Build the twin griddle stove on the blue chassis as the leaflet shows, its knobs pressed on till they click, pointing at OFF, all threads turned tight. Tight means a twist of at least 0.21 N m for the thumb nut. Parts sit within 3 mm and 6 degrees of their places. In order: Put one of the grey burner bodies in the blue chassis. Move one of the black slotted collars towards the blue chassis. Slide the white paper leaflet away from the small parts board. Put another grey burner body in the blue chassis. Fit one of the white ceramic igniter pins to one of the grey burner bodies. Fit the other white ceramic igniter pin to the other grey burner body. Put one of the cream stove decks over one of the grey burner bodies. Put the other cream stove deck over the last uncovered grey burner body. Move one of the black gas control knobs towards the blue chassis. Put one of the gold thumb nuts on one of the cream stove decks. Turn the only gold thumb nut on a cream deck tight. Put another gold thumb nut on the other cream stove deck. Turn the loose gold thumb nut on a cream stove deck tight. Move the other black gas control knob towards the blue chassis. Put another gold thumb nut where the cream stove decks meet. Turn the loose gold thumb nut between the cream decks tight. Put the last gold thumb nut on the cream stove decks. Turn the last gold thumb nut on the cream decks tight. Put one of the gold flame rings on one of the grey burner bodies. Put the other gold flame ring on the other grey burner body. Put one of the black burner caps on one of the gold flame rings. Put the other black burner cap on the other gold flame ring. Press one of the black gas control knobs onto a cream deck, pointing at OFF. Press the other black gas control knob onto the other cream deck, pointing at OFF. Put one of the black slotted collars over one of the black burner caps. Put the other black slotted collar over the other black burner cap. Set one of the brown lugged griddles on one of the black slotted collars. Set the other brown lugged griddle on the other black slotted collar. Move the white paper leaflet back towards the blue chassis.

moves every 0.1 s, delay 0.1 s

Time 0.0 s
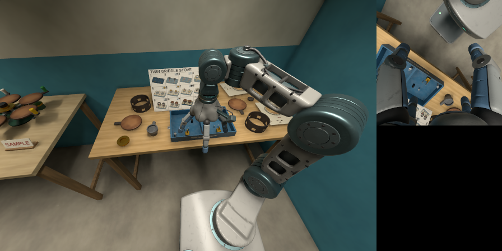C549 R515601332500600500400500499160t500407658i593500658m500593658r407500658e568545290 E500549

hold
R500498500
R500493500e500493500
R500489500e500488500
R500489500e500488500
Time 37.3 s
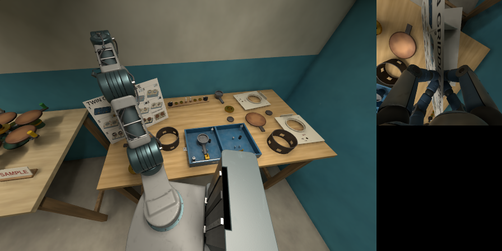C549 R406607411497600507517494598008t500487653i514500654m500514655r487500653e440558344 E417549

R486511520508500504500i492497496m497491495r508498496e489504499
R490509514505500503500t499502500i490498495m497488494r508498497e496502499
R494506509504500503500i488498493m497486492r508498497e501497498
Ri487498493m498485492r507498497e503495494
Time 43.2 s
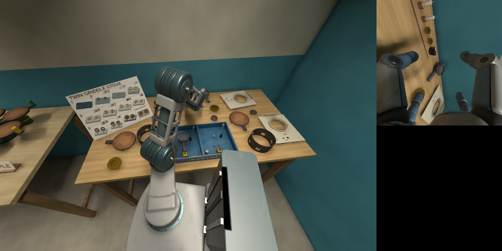C549 R511638440507549587574439528125t500428657i572500657m500572657r428500657e488553340 E417549

B451500502
B460500503
B472500503
B485500501
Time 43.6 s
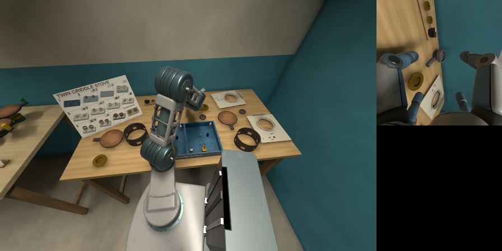C549 R510638440507549587574439529125t500428657i572500657m500572657r428500657e489553340 E417549

B494500505
B494500518
R499500500 B489500537
R500500500 B484499553
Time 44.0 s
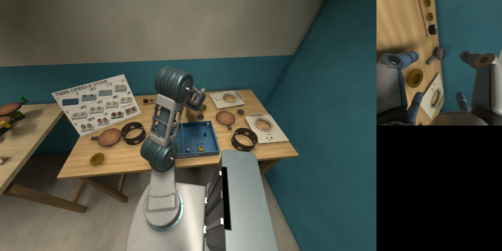C549 R511638440507549587574439529125t500428657i572500657m500572657r428500657e489553340 E418549

R499500500 B482499560
B482499557
B485499546
B490499530
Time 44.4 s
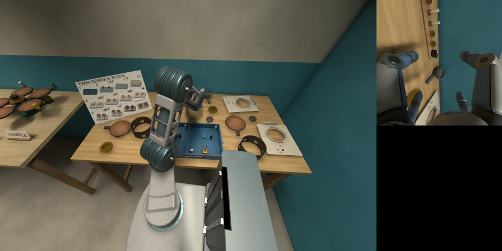C549 R510638440507549587574439529125t500428657i572500657m500572657r428500657e488553340 E417549

B496500512
R501500500
hold
hold
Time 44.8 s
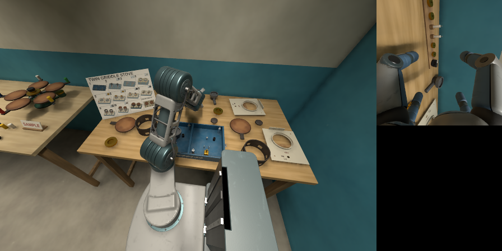C549 R511638440507549587574439528125t500428657i572500657m500572657r428500657e489553340 E417549

hold
hold
R512500512
R525500526501501500500
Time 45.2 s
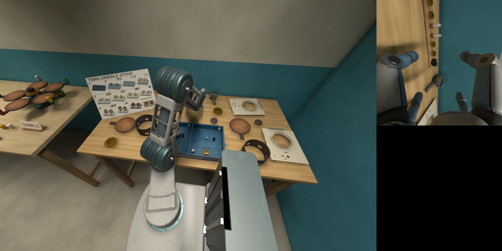C549 R511638441507549587574439529125t500428657i572500657m500572657r428500657e490554341 E417549

R537502538503503500500
R542502545504504499500
R545501548505505498500
R547501549506505498500
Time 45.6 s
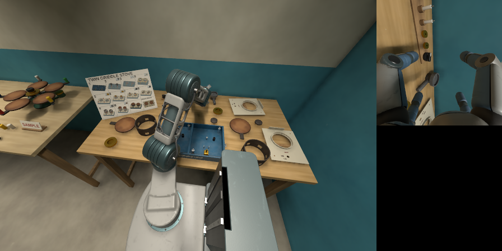C549 R527638458511545589574437523125t500428657i572500657m500572657r428500657e499563353 E417549

R547503549507505499500
R546504548507505499500
R542508544506505499500
R535511538504503499500
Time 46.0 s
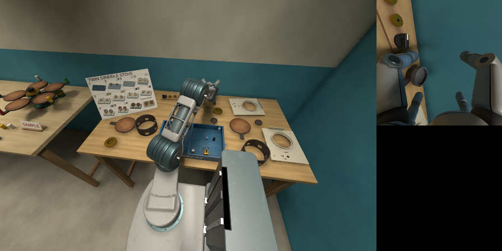C549 R544639476517538591575435514125t500428657i572500657m500572657r428500657e507576362 E417549

R524516525503502499500
R514518513
R504512505
R501504502
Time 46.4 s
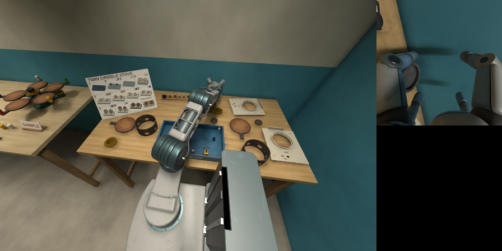C549 R555646487520535592574434509125t500428657i572500657m500572657r428500657e514594368 E417549

hold
hold
hold
R500507500
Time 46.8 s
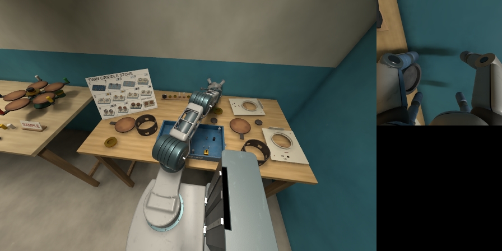C549 R555646488520534592574434508125t500428657i572500657m500572657r428500657e514594369 E417549

R501514499
R501515499
R501510500
R500504500
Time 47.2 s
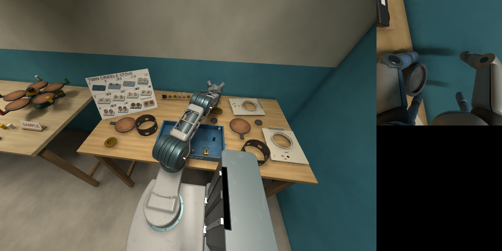C549 R555651488520534592574434508125t500428657i572500657m500572657r428500657e515598369 E417549

hold
hold
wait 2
R499503499t500513500i488500500m500487500r512500500
R499506498
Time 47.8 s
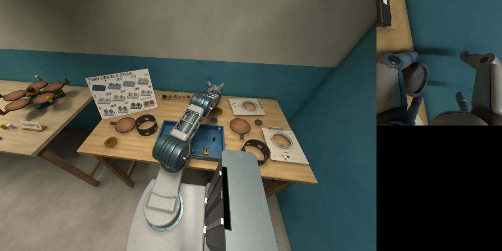C549 R555652487520534592574434508124t500429657i572500657m500572657r428500657e515598369 E417549

R499505498t500512500i488500500m500488500r512500500
Rt500499500i495500500m500495500r505500500
Ri495500500m500496500r499500500
Rt500504500m500496500r505500500
